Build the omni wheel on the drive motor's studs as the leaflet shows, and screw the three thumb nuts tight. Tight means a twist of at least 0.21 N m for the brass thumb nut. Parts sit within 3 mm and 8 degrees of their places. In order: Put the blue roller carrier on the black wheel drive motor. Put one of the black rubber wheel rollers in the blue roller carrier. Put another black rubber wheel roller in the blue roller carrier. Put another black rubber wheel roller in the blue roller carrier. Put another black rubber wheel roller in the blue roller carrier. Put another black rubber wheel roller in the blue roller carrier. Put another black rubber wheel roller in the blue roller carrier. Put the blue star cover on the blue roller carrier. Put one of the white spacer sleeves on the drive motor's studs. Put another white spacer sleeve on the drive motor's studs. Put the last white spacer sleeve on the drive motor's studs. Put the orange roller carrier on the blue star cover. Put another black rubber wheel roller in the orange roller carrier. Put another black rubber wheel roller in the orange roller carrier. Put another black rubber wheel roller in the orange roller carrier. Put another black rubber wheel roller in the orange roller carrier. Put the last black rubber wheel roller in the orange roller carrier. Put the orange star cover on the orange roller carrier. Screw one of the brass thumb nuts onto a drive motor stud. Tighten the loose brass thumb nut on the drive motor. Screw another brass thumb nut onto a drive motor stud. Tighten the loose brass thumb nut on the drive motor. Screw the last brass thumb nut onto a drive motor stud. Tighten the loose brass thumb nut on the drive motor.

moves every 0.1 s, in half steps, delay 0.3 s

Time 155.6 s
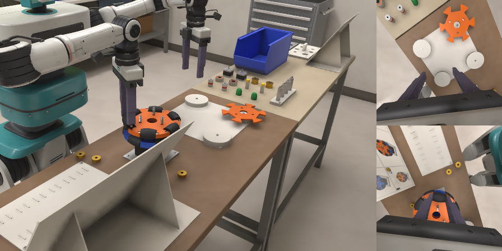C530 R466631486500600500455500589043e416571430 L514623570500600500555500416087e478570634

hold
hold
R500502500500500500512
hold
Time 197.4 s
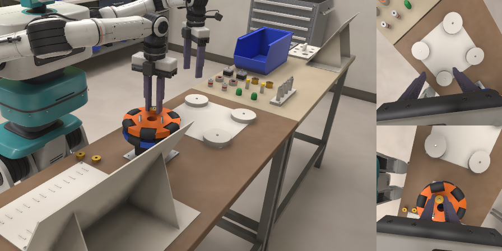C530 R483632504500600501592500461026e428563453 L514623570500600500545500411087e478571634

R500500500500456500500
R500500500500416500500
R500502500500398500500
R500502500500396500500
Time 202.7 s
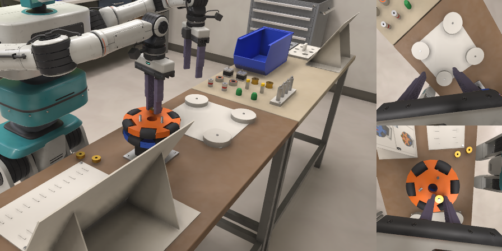C530 R483632504500600500437500577026e430572451 L514623570500600500545500411087e478571634

R500500500500604500500
R500500500500604500500
R500500500500606500500
R500500500500606500500
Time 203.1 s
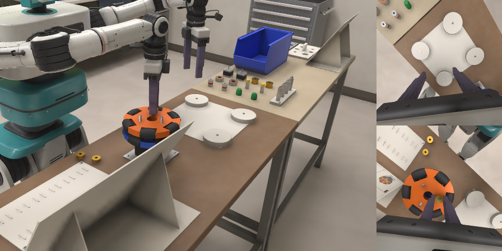C530 R483632504500600500513500599026e430570452 L514623570500600500545500411087e478571634

R500500500501606502500
R500500500501606502500
R500500500498608501500
R500500500498610501500e497478508
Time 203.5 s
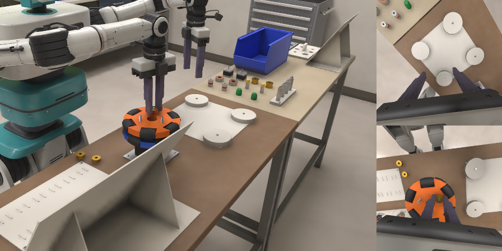C530 R483632504500600500581500559026e429568452 L514623570500600500545500411087e478571634

R500500500500602500500
R500500500500562500500
R500500500501524502500
hold
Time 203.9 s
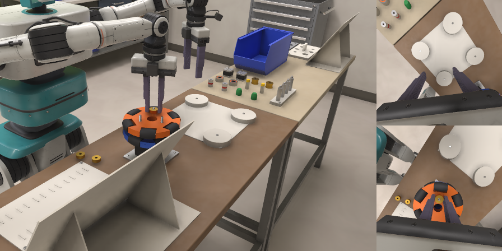C530 R483632504500600500598500482027e428564453 L514623570500600500545500411087e478571634

R500500500500502500500
hold
R500500500500502500510
hold
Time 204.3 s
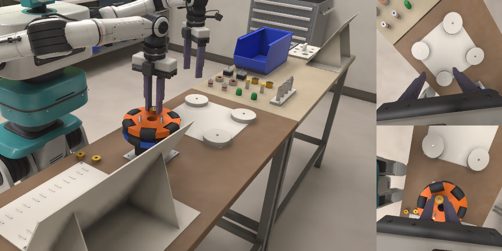C530 R483632504500600500590501456027e428563453 L514623570500600500545500411087e478571634

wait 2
R500498500500500500500
R500484500
R498468501500498500500
R493464499500486500500
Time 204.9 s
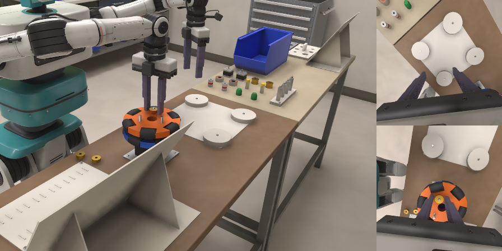C530 R483632504500600500589501455037e428563453 L514623570500600500545500411087e478571634

R486472493500472500500
R474484485500448500500
R461494480500424500500
R455502476500414500500
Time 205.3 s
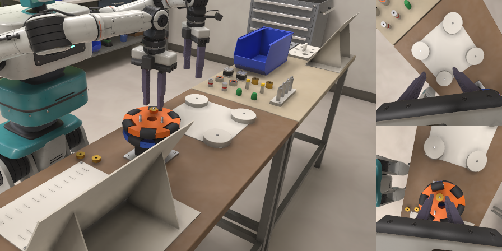C530 R482626504500600500592500460037e427561453 L514623570500600500545500411087e478571634

R455504476500412500500
R454506479500410500500
R455508478500410500500
R455508476501412502500
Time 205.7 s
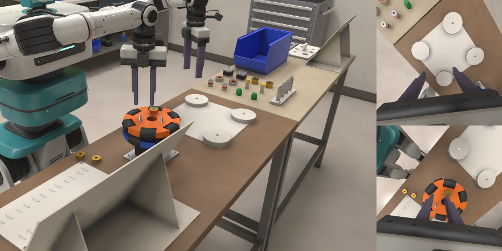C530 R475624500500600500599500511037e424561445 L514623570500600500545500411087e478571634

R455510476499412503500
R455516478498410501500
R454524479500410500500
R453536477500412500500
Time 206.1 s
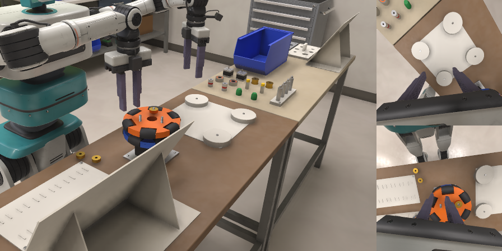C530 R464626495500600501570499572037e419565435 L514623570500600500545500411087e478571634

R455552478500412500500
R459570481501416502500
R461584480499422503500
R461588480498426501500
